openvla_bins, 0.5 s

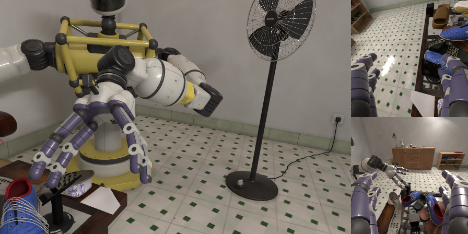R -567 -137 540, 95 25 -17, -24 28 -93, 202, tips 29 -117 235, 29 116 235, -29 116 235, -29 -116 235. L -186 122 560, -3 83 -56, -97 10 20, 202, tips 29 117 235, 29 -117 235, -29 -117 235, -29 116 235. Camera 457, 7 -95 -30

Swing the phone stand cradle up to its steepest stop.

128 128 128 128 128 128 255 128 128 128 128 128 128 128 128 128 128 128 128 127 137 131 128 128 128 255 128 128 128 128 128 128 128 128 128 128 128 128
